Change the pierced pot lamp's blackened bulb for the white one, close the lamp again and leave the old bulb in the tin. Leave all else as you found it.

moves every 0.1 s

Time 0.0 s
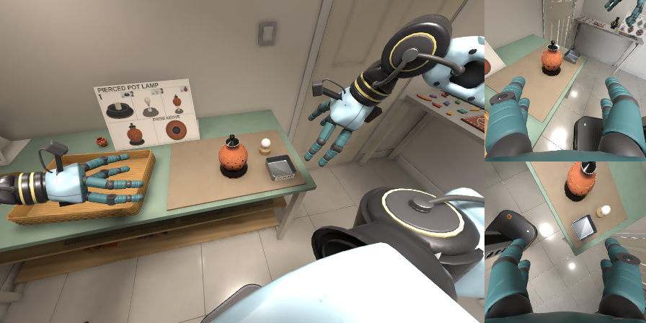C549 R545571330474594522526484595111t519434631i519566631m481566631r481434631e612536264 L430584309573544552564484425112t519566631i519434631m481434631r481566631e392591211

R500499499 L500499499
B502498494
B506494479
B511488461
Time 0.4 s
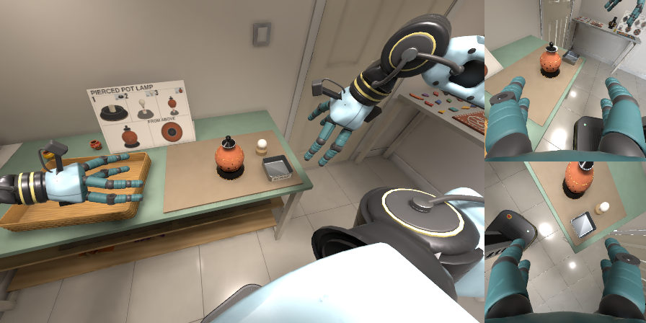C549 R545570330475594523526484595111t519434631i519566631m481566631r481434631e611536267 L430584310573544552564484425112t519566631i519434631m481434631r481566631e392591210

B515484447
B516483444
L502500501 B514485450
B509489465
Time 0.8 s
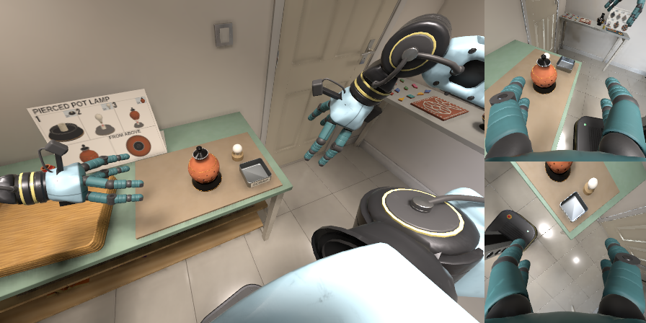C549 R545571330474594522526485595111t519434631i519566631m481566631r481434631e610535264 L430584309573544552564484425112t519566631i519434631m481434631r481566631e391591207

hold
hold
hold
hold
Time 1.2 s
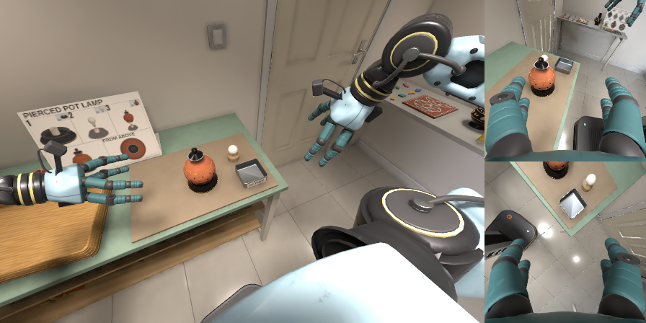C549 R545570330475594523526484595111t519434631i519566631m481566631r481434631e612536265 L430584309573544552564484425112t519566631i519434631m481434631r481566631e392591211

hold
hold
hold
hold
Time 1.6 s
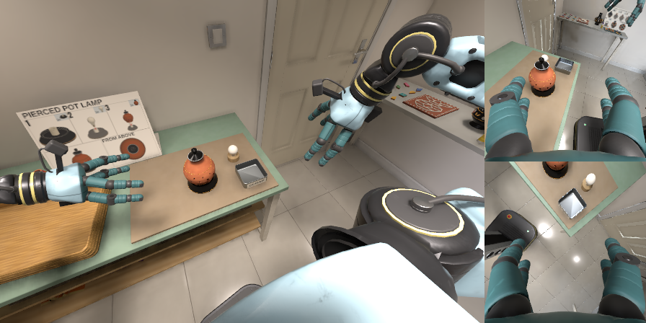C549 R545571330474594522526485595111t519434631i519566631m481566631r481434631e611536264 L430584309573544552564484425112t519566631i519434631m481434631r481566631e391591211

hold
hold
R500500499 L500500499
hold
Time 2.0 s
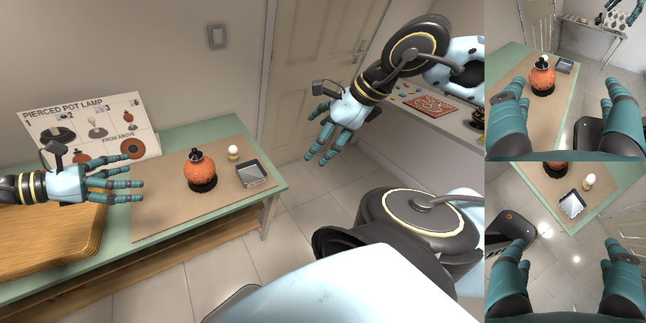C549 R545571330474594522526485595111t519434631i519566631m481566631r481434631e612536265 L430584309573544552564484425112t519566631i519434631m481434631r481566631e392591211

Rt500501500i500499500m500499500r500501500 Lt500499500i500501500m500501500r500499500
R495503505501502501500t500512500i500488500m500488500r500512500 L504501504499497502500t500488500i500512500m500512500r500488500
R487508515502506502500 L511505513496491505500
R478516527504510503500t500511500i500489500m500489500r500511500 L518509523494486508500t500489500i500511500m500511500r500489500
R470522536506513504500t500510499i500490499m500490499r500510499 L522511528493482509500t500489500i500511500m500511500r500489500
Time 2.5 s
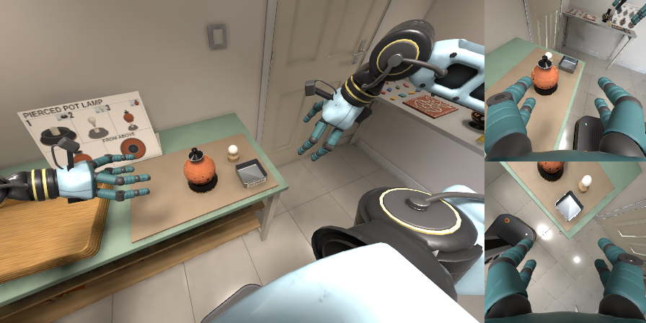C549 R541573335474593525532483593092t519446631i519555632m481555632r481445632e611535270 L433586313567549556570484430093t519554631i519445631m481445631r481555631e392591213

R465527540507515505500t500511500i500489500m500490500r500511500 L524512530494480509500t500489500i500511500m500511500r500489500
R461530539507516506500t500511500i500489500m500489500r500511500 L524512529495479509500t500489500i500511500m500511500r500489500
R459533535508517506500t500512500i500489500m500489500r500511500 L524512529497479509500t500496500i500507500m500507500r500493500
R457535532508518507500t500511500i500489500m500489500r500511500 L525511529498478509500t500484498i500526497m500526497r500474497
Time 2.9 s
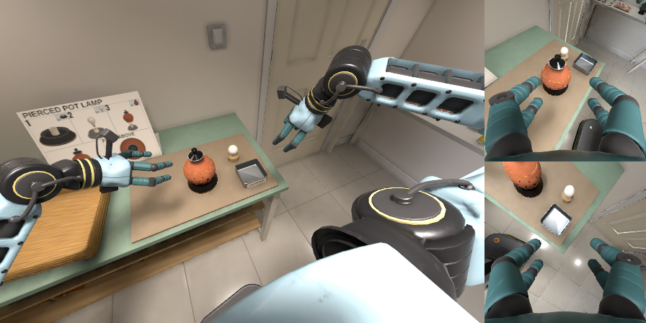C549 R529583348475590536549480585067t519459631i519543631m481543631r481457631e607536287 L440591324547560565586488450070t519542631i519456631m481456631r481544631e394589221

R457537531509518509500t500505500i500490500m500490500r500510500 L525511530500478508500t500495500i500508500m500508500r500492500
R456537530509518510500t500504500i500496500m500496500r500504500 L525512530501478507500t500483497i500526495m500526495r500474495e526507533
R457537530509517510500t500501500 L524514531502479506500t500507500i500490500m500490500r500510500
R457536531509517510500t500508499i500491499m500491499r500509499 L522517532503481506500
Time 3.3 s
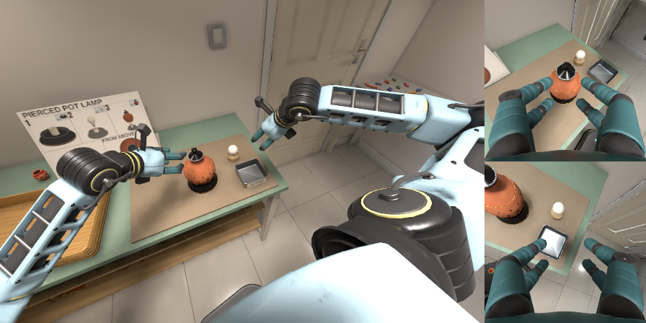C549 R515596359476584548567479571053t519466631i519535631m481535631r481465631e599550305 L448595335524563573596496472039t519530630i519475630m481475630r481525630e401590232

R461532529509515510500t500501500i500498500m500498500r500502500 L517520531503485505500t500511501
R467526524508513509500t500506499i500489498m500489498r500511498 L512522528
R477517516506509506500t500497500i500502500m500502500r500498500 L506518519
L503511510
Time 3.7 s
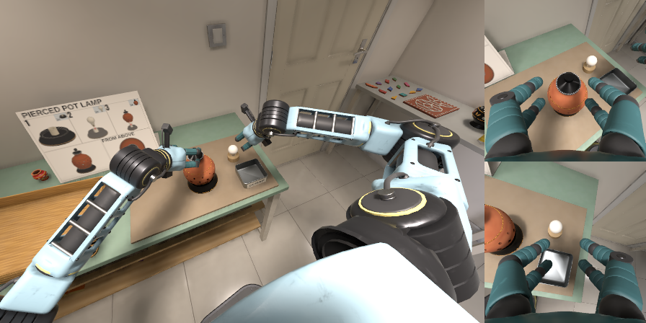C549 R503605368476578558579481558041t519471631i519528631m481528631r481472631e589564313 L452602345512563577599500485065t519541631i519460631m481460631r481540631e409592239

R495502502
hold
L500500499
hold
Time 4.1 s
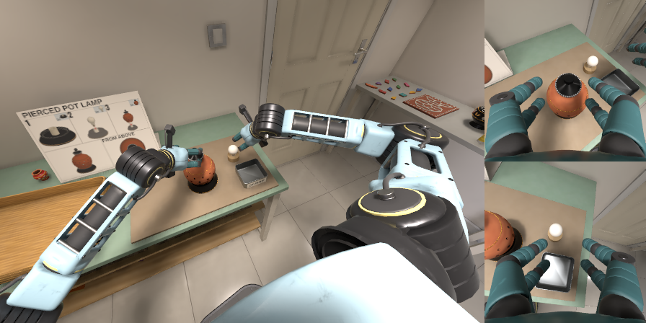C549 R502606370476577560580481556049t519467631i519533631m481533631r481468631e588566314 L452604346511562577599501485065t519541631i519459631m481459631r481541631e410592240

hold
hold
R500499498
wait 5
L500499498
R500498498 L500498497
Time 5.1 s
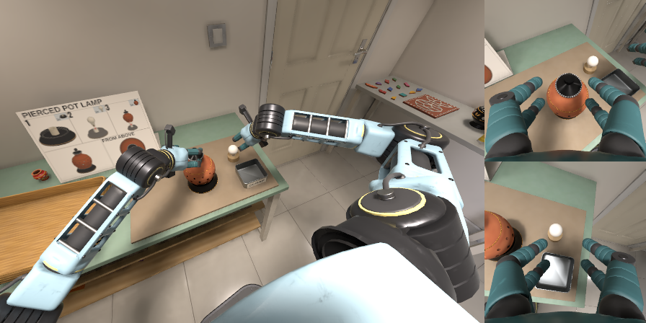C549 R502606369476577560580481556049t519467631i519533631m481533631r481467631e588566314 L452604346511562577599500485065t519541631i519459631m481459631r481541631e410592240

hold
hold
hold
L500501500
L503508505
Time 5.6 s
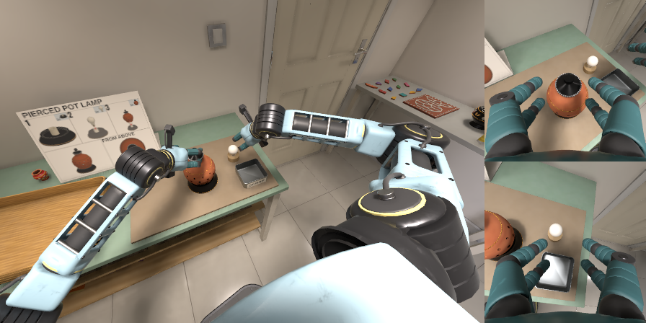C549 R502606369476577560580481556049t519467631i519533631m481533631r481467631e588565314 L452604346511562577599500485065t519541631i519459631m481459631r481541631e410592240

L507515512
L508519517
L507519519
L505517518
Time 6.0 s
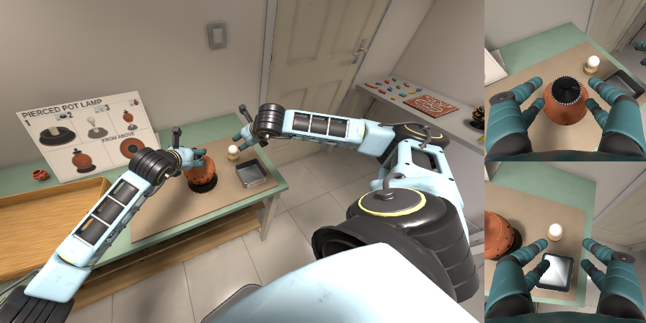C549 R502606369476577560580481556049t519467631i519533631m481533631r481467631e588566314 L455609351512563577599500485065t519541631i519459631m481459631r481541631e414592242

R499499498 L503514516
L502509511
L500505506
hold
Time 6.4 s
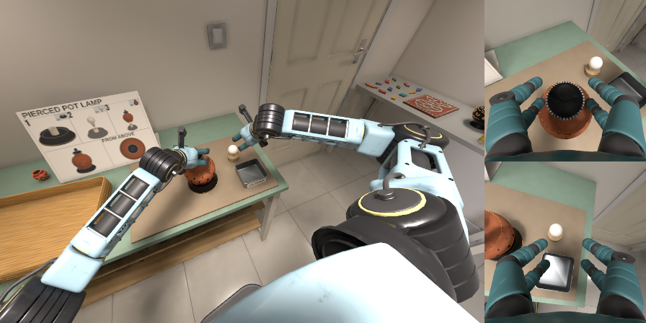C549 R502606369476577560580481556049t519467631i519533631m481533631r481467631e588566314 L456613356512563577599500485065t519541631i519459631m481459631r481541631e417592245

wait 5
L500499498
hold
hold
hold
Lt500488500i500512500m500512500r500488500
hold
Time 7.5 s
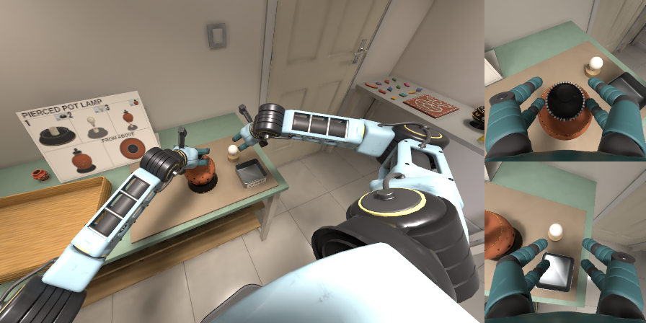C549 R502606369476577560580481556049t519467631i519533631m481533631r481467631e588566314 L456614356511562577599500485062t519539631i519461631m481461631r481539631e417592245

Lt500488500i500512500m500512500r500488500
Lt500499500i500502500m500502500r500498500
Lt500492498i500513497m500514497r500486497
Lt500481493i500530489m500531489r500469489
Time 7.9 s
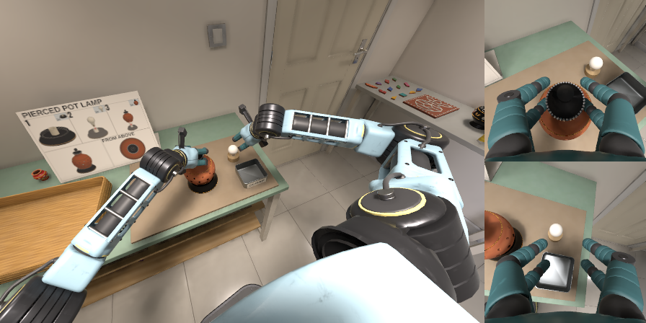C549 R502606369476577560580481556049t519467631i519533631m481533631r481467631e588566314 L456614356511562577599500485041t519528631i519472631m481470631r481530631e417592245

Lt500469487i500544477m500546476r500454476
Li500536478m500546474r500453474
Lt500513506i500481508m500504501r500495501
Li500473510m500503501r500494501
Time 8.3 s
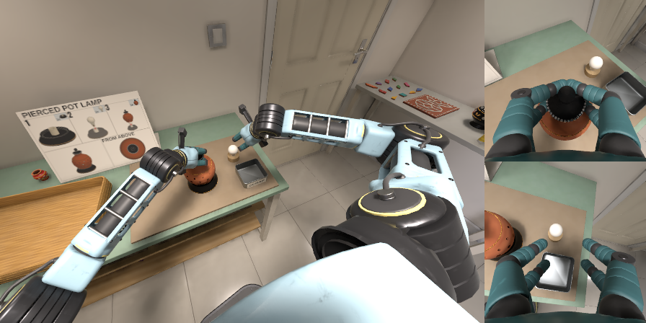C549 R502606369476577560580481556049t519467631i519533631m481533631r481467631e588566314 L456614356512563577599500485000t519509624i519496623m481473630r481529631e417592245

L500492499i500477508m500504501r500492500
L500482498i500488503m500508500r500491499
L500465499i500499500m500509499r500490498
L500448498m500511499r500489498e498482511
